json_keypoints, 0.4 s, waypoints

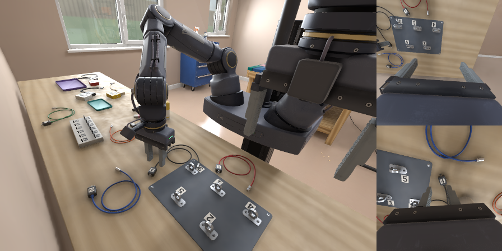R 533 -67 60, 0 0 -100, 30 -95 0, 38. L 514 249 292, 0 0 -100, 0 100 0, 110. Base. Camera 751 281 426, -61 -60 -51, -72 69 5
{"right": {"points": [533.1, -67.3, 179.8, 524.3, -39.9, 59.8, 541.9, -94.9, 59.8]}, "left": {"points": [514.2, 248.7, 412.2, 513.9, 313.6, 292.1, 513.9, 183.6, 292.2]}, "base": [0.0, 0.0, 0.000]}

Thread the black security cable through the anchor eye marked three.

{"right": {"points": [399.9, -32.3, 196.3, 385.6, -19.0, 76.3, 413.6, -46.0, 76.3]}, "left": {"points": [513.8, 248.6, 412.2, 513.7, 313.6, 292.2, 513.7, 183.6, 292.2]}, "base": [0.1, 0.1, 0.000]}
